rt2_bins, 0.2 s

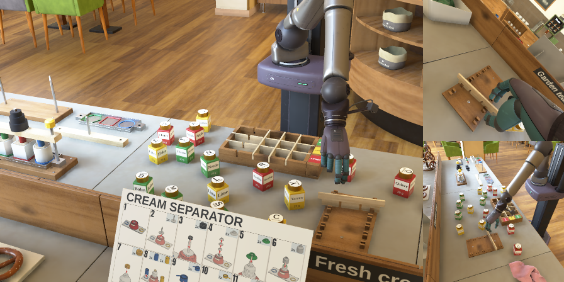R 534 355 95, -1 0 -100, 92 40 0, 33, tips 15 23 124, 23 70 125, 6 71 125, -10 40 66, -22 39 59. Base. Camera 1737 701 881, -74 -47 -48, -51 86 -5

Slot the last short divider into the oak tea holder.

0 137 148 119 129 128 109 169 128 128 128 128 128 128 128 128 128 128 128 128 128 128 128 128 128 128
